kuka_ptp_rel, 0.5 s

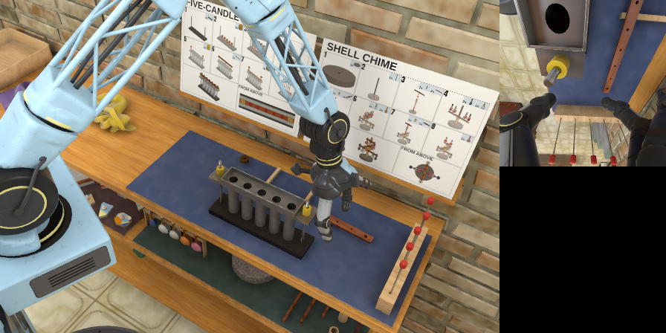R joints 3 43 -11 110 -13 18 -23, 711 -195 149, 12 -23 -97, 91 41 1, 81, tips 0 -61 176, 30 124 157, 0 43 174, -30 125 157. Torso joints 595. Camera 79 -702 1078, 42 58 -70, 82 -57 1

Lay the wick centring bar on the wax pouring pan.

PTP_REL {A1 6.81, A2 8.22, A3 8.58, A4 -11.02, A5 3.28, A6 6.20, A7 -4.48}
GRIP(50.6)
SET_thumb({thumb_x 0.0, thumb_y 14.8, thumb_z -9.3})
SET_middle({middle_x 0.0, middle_y -10.5, middle_z -8.7})
